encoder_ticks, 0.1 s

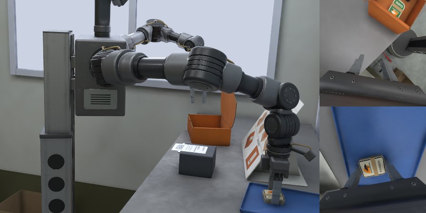R joints 104 54 -127 71 -69 16 124, 539 -557 20, 0 0 -100, -28 -96 0, 66. L joints 116 47 -124 99 -60 25 63, 533 325 109, 0 -28 -96, -98 -17 5, 50. Torso joints 690. Base. Camera 33 -1552 500, 16 96 -22, 99 -15 4
3231,2658,606,2852,1267,2232,3456,66,3364,2588,642,3178,1365,2329,2770,50,690,0,0,2048

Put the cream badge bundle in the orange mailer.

3248,2660,607,2856,1250,2235,3454,56,3364,2588,642,3178,1365,2329,2770,50,690,0,0,2048
